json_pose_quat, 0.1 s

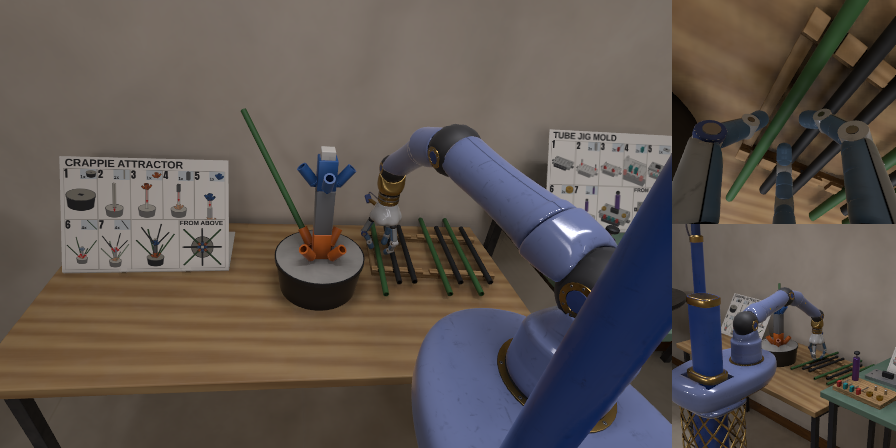R 671 55 45, -1 -1 -100, -17 -99 1, 39, tips 0 -27 147, 23 13 147, -24 14 147. Base. Camera -218 419 704, 82 -20 -53, -19 -98 8
{"arm": {"position": [0.671, 0.055, 0.045], "rotation": [0.004, 0.996, -0.084, -0.002], "gripper": 0.039, "thumb": [0.000, -0.027, 0.147], "index": [0.023, 0.013, 0.147], "middle": [-0.024, 0.014, 0.147]}, "base": [0.000, 0.000, 0.000]}

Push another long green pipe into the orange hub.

{"arm": {"position": [0.671, 0.057, 0.031], "rotation": [0.003, 0.996, -0.084, -0.001], "thumb": [0.000, -0.028, 0.147], "index": [0.024, 0.014, 0.147]}}
